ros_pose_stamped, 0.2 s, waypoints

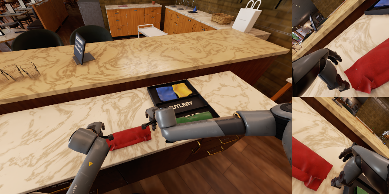R 492 13 74, 1 0 -100, 93 38 1, 70, tips 17 3 124, 27 90 125, 6 90 125, -16 90 121. L 389 269 60, 2 1 -100, -92 -38 -2, 70, tips 16 -3 124, 27 -89 125, 6 -90 125, -16 -90 121. Base. Head 6 46. Camera 130 8 646, 69 7 -72, 10 -100 0
right_pose: {position: {x: 0.4917, y: 0.0128, z: 0.0735}, orientation: {x: 0.557, y: 0.830, z: 0.003, w: 0.002}}
right_gripper: {position: 0.0701}
right_thumb: {thumb_x: 0.0170, thumb_y: 0.0032, thumb_z: 0.1236}
right_index: {index_x: 0.0275, index_y: 0.0898, index_z: 0.1250}
right_middle: {middle_x: 0.0056, middle_y: 0.0897, middle_z: 0.1251}
right_ring: {ring_x: -0.0165, ring_y: 0.0901, ring_z: 0.1208}
left_pose: {position: {x: 0.3889, y: 0.2690, z: 0.0599}, orientation: {x: -0.832, y: 0.555, z: -0.006, w: 0.010}}
left_gripper: {position: 0.0699}
left_thumb: {thumb_x: 0.0165, thumb_y: -0.0033, thumb_z: 0.1235}
left_index: {index_x: 0.0275, index_y: -0.0894, index_z: 0.1248}
left_middle: {middle_x: 0.0056, middle_y: -0.0900, middle_z: 0.1248}
left_ring: {ring_x: -0.0165, ring_y: -0.0904, ring_z: 0.1211}
base: {forward: 0.0000, left: 0.0000, turn_left: 0.000}
head: {pan: 0.098, tilt: 0.799}

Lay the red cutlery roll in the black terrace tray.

right_pose: {position: {x: 0.4871, y: 0.0258, z: 0.0624}, orientation: {x: 0.557, y: 0.831, z: 0.003, w: 0.002}}
right_thumb: {thumb_x: 0.0172, thumb_y: 0.0039, thumb_z: 0.1236}
right_index: {index_x: 0.0273, index_y: 0.0900, index_z: 0.1250}
right_middle: {middle_x: 0.0056, middle_y: 0.0899, middle_z: 0.1251}
right_ring: {ring_x: -0.0165, ring_y: 0.0900, ring_z: 0.1208}
left_pose: {position: {x: 0.3846, y: 0.2639, z: 0.0530}, orientation: {x: -0.832, y: 0.555, z: -0.006, w: 0.010}}
left_gripper: {position: 0.0700}
left_thumb: {thumb_x: 0.0166, thumb_y: -0.0036, thumb_z: 0.1235}
left_index: {index_x: 0.0277, index_y: -0.0899, index_z: 0.1248}
left_ring: {ring_x: -0.0170, ring_y: -0.0905, ring_z: 0.1210}
